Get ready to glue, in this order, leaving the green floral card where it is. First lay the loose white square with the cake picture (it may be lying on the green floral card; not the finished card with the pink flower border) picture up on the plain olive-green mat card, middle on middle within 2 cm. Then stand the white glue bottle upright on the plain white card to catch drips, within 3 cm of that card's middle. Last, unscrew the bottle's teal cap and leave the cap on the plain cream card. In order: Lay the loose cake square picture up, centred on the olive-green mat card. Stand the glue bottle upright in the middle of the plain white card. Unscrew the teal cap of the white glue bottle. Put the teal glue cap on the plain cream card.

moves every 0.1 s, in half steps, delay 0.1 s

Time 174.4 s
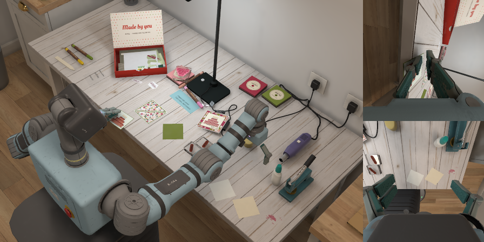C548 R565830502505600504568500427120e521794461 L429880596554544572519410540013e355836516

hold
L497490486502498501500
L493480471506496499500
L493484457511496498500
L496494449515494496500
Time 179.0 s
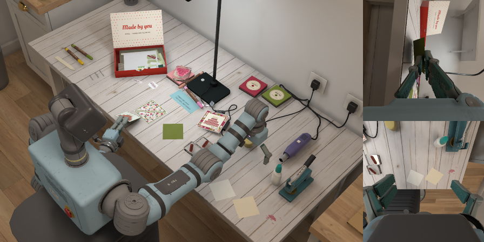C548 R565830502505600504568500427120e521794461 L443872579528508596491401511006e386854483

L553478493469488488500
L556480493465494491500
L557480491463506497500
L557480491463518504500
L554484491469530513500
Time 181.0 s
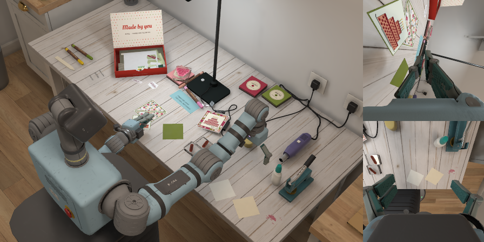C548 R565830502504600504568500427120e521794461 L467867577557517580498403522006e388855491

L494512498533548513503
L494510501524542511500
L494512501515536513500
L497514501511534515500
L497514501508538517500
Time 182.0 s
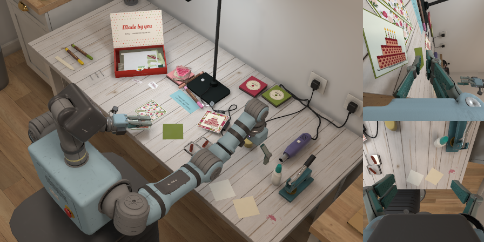C548 R565830502505600504568500427120e521794461 L465875577595528516530405487012e374843524

L492512502485524526500
L496504502493510514503
hold
hold
hold
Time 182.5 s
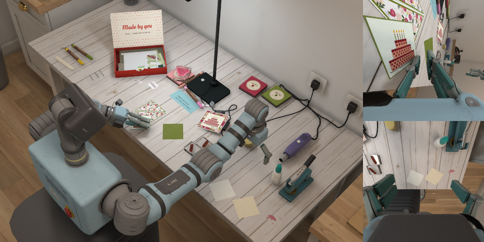C548 R565830502505600504568500427120e521794461 L464877577591542500542410490015e377841529

hold
L501508498
L503514499
L502514501
L497510501
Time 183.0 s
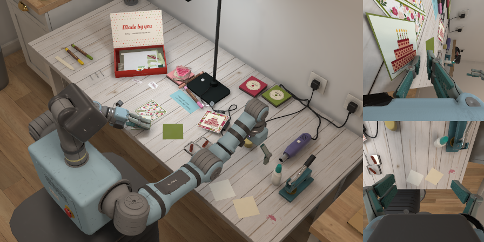C548 R565830502505600504568500427120e521794461 L464879577591542500542410490014e379841529

L487508501
L476504500
L464502502
L460500502
L467500502
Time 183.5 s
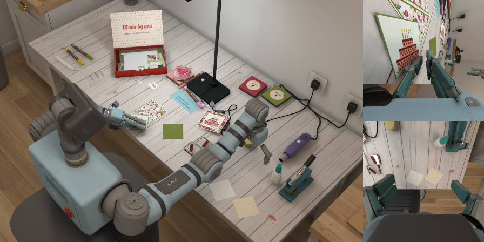C548 R565830502504600504568500427120e521794461 L457880577591542500542410490013e373840529

L476500500500500500500
L487502501
L496502499
hold
hold
hold
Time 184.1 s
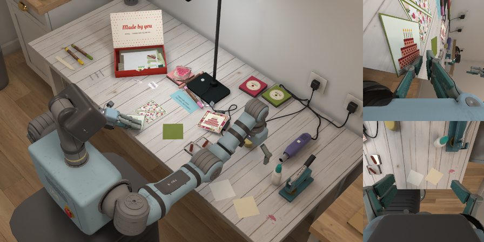C548 R565830502505600504568500427120e521794461 L454880577591542500542410490013e371838529

L487500501
L472500502
L462500503
L460502502
L466502503
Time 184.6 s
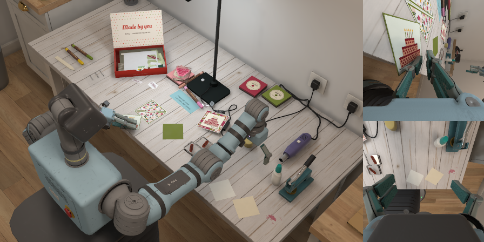C548 R565830502504600504568500427120e521794461 L446880578591542500542410490013e365836529

L474500502
L486500500
hold
hold
hold
L491490496499492497500
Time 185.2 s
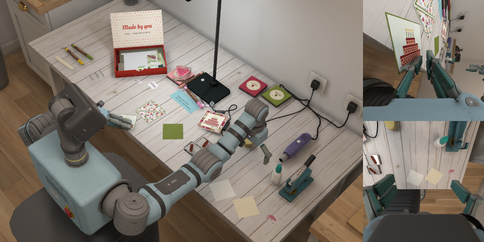C548 R565830502505600504568500427120e521794461 L443880578591542500542410490013e363834529

L478480492500484493500
L472482488500476490500
L469492488499468487500
L468498490499466487500
L468500490499466487500
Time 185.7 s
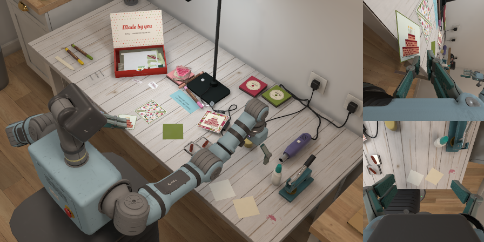C548 R565830502504600504568500427120e521794461 L437876576592535519536407499015e350828522

L470500491500470490500
L473502493500474490500
L476502493498476492500
L477500494498478492500
L477500494500478493500
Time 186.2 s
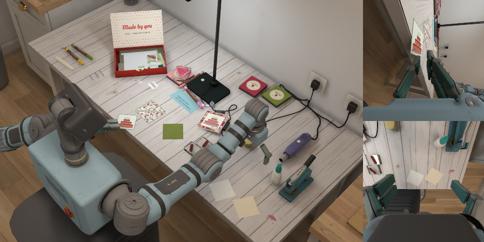C548 R565830502504600504568500427120e521794461 L429877574587529541528404508015e343827515

L479500495501478491500
L477502494502478489500
L477506499504476488511
L482516502510482482500
L492528502515490479518
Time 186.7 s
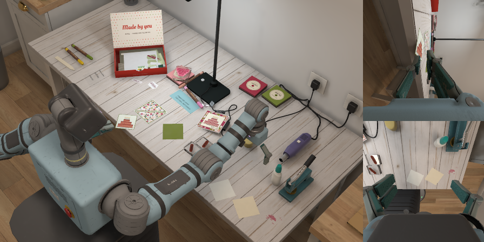C548 R565830502505600504568500427120e521794461 L423878573579519558516402511020e344832505

L499534497516496477500
L504532498514500480500
L504520498508502488500
hold
hold
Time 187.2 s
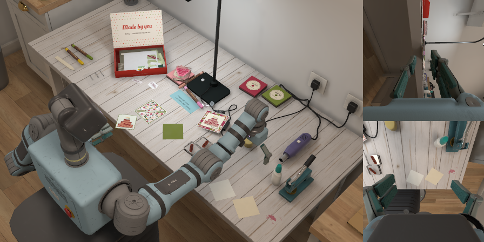C548 R565830502505600504568500427120e521794461 L423885573579499561499400499034e356842501

hold
L509498508
L520500516
L527500521
L530500520
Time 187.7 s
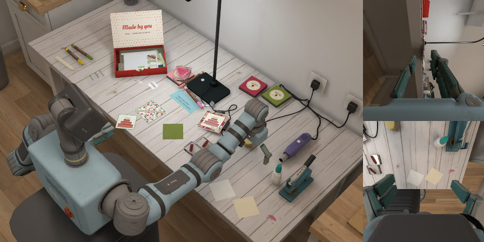C548 R565830502505600504568500427120e521794461 L426884575579499561500400499034e359844503

L525500517
L519500515499500502478
L510498510
hold
hold
